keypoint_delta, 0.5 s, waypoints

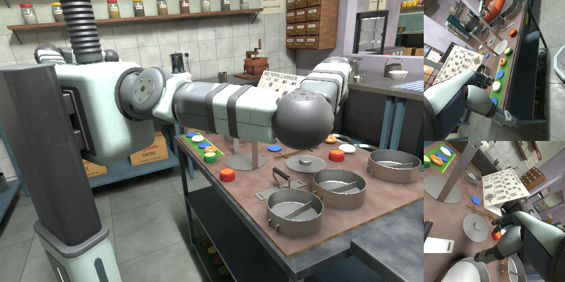R 272 315 746, 0 99 15, 19 -14 97, 62, tips 13 -1 105, 20 80 107, 5 67 105, -8 33 55. L -309 291 1170, 1 100 0, -97 1 26, 81, tips 13 10 103, 18 -89 104, 3 -89 105, -11 -90 102. Base. Camera 1268, -3 37 93, 100 9 0

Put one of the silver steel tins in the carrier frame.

R501500499500499509497502492t500509499i500508498m500490500r500500500 L501500499 B500500500
